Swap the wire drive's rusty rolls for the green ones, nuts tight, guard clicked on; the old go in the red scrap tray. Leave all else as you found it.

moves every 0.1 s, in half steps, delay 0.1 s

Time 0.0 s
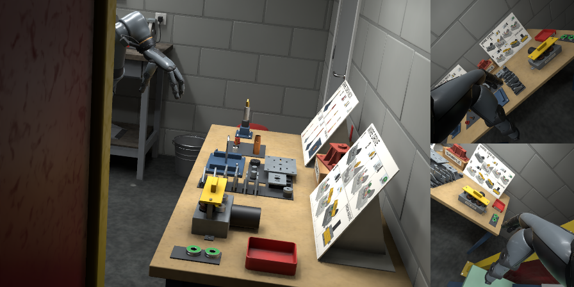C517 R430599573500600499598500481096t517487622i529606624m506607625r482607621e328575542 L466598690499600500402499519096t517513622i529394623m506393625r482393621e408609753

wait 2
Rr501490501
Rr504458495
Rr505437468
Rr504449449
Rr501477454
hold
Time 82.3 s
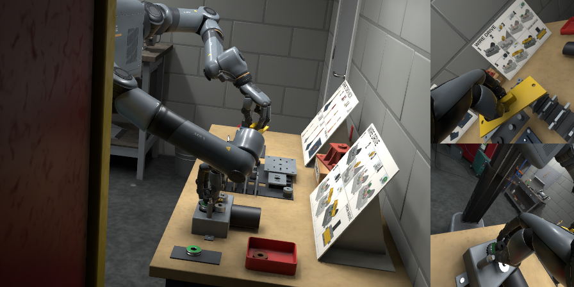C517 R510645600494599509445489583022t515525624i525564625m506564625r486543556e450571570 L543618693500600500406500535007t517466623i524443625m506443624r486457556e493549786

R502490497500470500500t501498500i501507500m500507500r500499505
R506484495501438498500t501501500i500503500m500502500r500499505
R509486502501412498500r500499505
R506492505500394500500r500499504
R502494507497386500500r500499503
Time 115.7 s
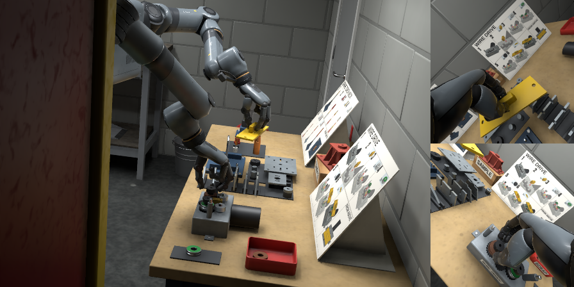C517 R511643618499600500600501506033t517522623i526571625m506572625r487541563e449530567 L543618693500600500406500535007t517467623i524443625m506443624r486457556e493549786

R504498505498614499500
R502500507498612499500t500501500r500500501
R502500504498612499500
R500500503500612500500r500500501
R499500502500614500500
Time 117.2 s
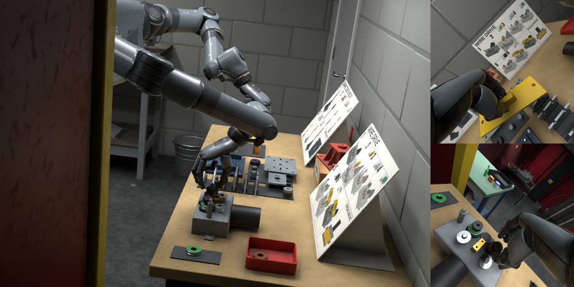C517 R513642619500600500400500496032t517523623i526571625m506571625r487540567e470562586 L543618693500600500406500535007t517467623i524443625m506443624r486457556e493550786

R500502497500610500500
R500506497500612500500
R500508497500610497500
R500512497500592497500e432520453
R500514500501568498500 Li498523489
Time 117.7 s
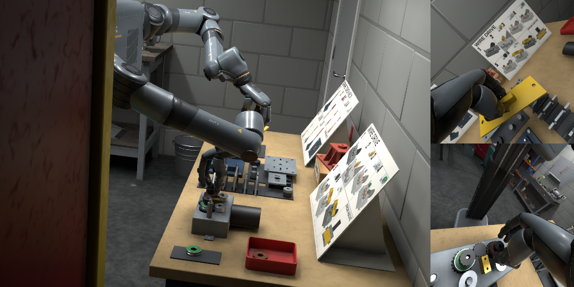C517 R513643618500600499437500577032t517523623i526571625m506571625r487540567e456569573 L543618693500600500406500535007t517467623i524443625m506443624r486457556e493550786

R500512500501538498500
hold
hold
hold
Rt500502500i500496500m500497500
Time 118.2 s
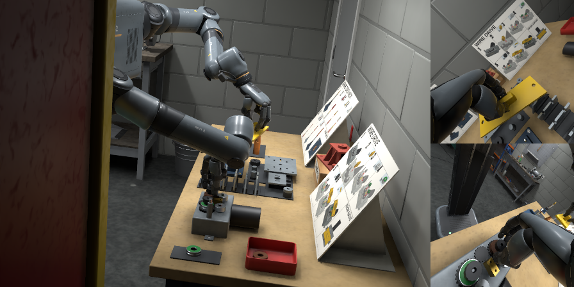C517 R513645618500600500465500594032t517523623i526571625m506571625r487540567e448571569 L543618693500600500406500535008t517467623i524443625m506443624r486457556e493549786

R500500500500498500500t500504500i499494500m500495500
R500500500500496500500t500504500i499494500m500495500
R500500500500496500500t500504500i499493500m500495500
R500500500500496500500t500504500i500498499m500495500
Ri500499499m500495500
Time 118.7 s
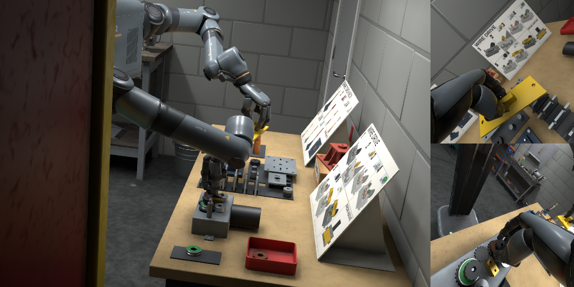C517 R513645618500600500463500593023t517527623i525566625m506566625r487540567e449571569 L543618693500600500406500535008t517467623i524443625m506443624r486457556e493549786

R500500500500496500500i500494498m500498499
R500500500500492500500t501512497i499489498m500494497r500500498
R501500498500478500500t502517495i499487497m500492496r500500497
R501500498500458500500
R500500500498428499500t502518494i499487496m500491496r500500497
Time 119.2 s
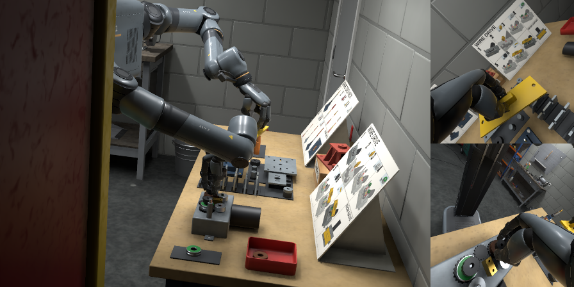C517 R513645618500600500451500587018t517529623i525564625m506563624r487540565e451571571 L543618693500600500406500535008t517467623i524443625m506443624r486457556e493549786

R500500500500400497500t501517495m500492497r500500497
R500500500500388500500t501518494m500491497r500500497
R500500500499388502500t502521493i499486495m500490496r500500497
R499500502498388499500t502523492i499485495m500489496r500500497
R499500502498386499500t503524491i499484495m500489495
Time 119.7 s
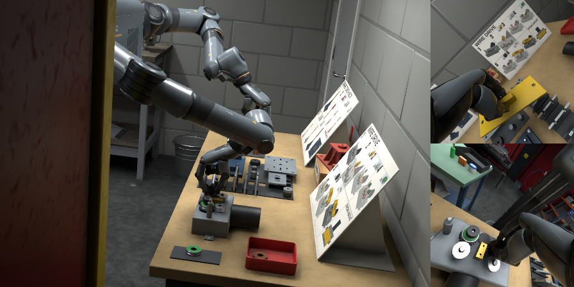C517 R513645618500600500403500523017t517529623i525563625m506563624r487540561e466568583 L543618693500600500406500535008t517467623i524443625m506443624r486457556e493550786

R499500502498388499500r500501498
R499500502500388500500
R499500502500388500500
R497500500498388499500t502525491m500490496r500501499
R497500500498388499500
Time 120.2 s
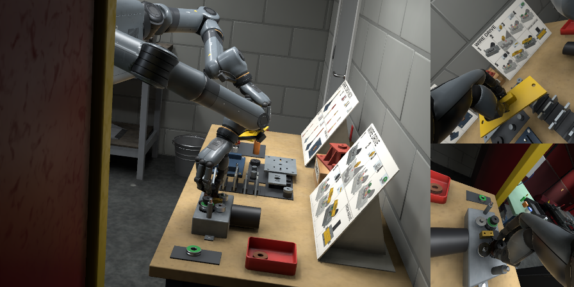C517 R513645618500600500432500427017t517529623i525563625m506562624r487541558e472558588 L543618693500600500406500535008t517467623i524443625m506443624r486457556e493550786

R497502500500388500500
R497502500500388500500
R496500499500388500500
R497502498500390500500
R498502499500390500500
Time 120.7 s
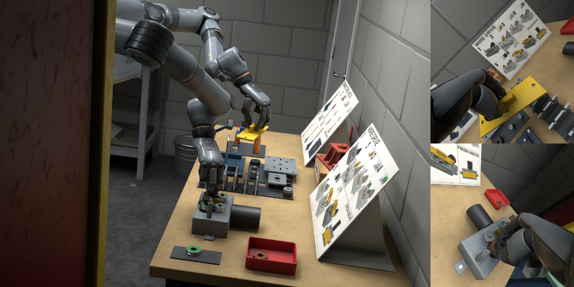C517 R513645619501600500540499408017t517529623i525563625m506562624r487542557e469545582 L543618693500600500406500535008t517467623i524443625m506443624r486457556e493549786

R497502498500388500500
R498502496502388501500
R500502497500388503500e453450469
R498502496502388501500e459458478
R497502498502388501500e463472479
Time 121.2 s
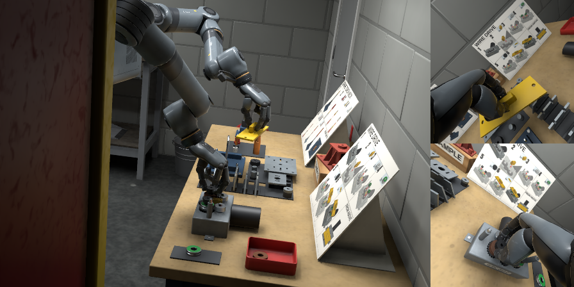C517 R512645619500600499599500489017t517529623i525563625m506562624r487542557e457531572 L543618693500600500406500535008t517467623i524443625m506443624r486457556e493550786

R498504499502392501500
R500502497503408500500
R500502497500432500500
R500502497499464502500
R500502497500488503500
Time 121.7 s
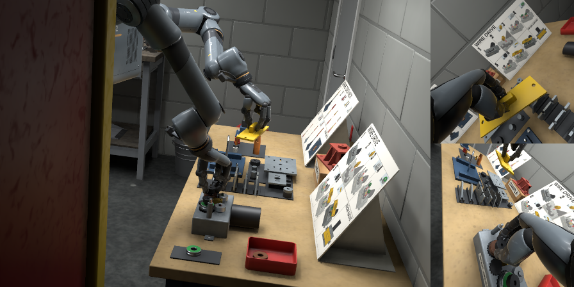C517 R512645618501600499576500565017t517529623i525563625m506562624r487542557e459521577 L543618693500600500406500535008t517467623i524443625m506443624r486457556e493549786

R500502497
hold
R500502497500502500500t501518494i499488496m500492497r500501500
Rt500506499i500496499m500497499
R501502498500500500500t500499500i500501500m500501500r500499500
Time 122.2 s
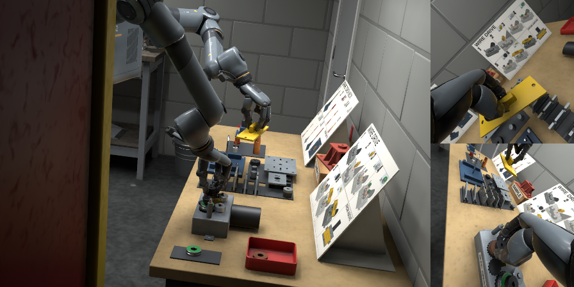C517 R512645618500600500574500567017t517530623i525563625m506562624r487542557e460520579 L543618693500600500406500535008t517467623i524443625m506443624r486457556e493549786

R501502498502498501500t500499500i500501500m500501500r500499500
R501502498502498501500t500498500i500501500m500502500
R500502500500498500500t500498500i500501500m500502500
R500500500500504500500t500494500i501506500m500505500r500500502
R500492500500528500500t500495500i501508499m500507500r500499505
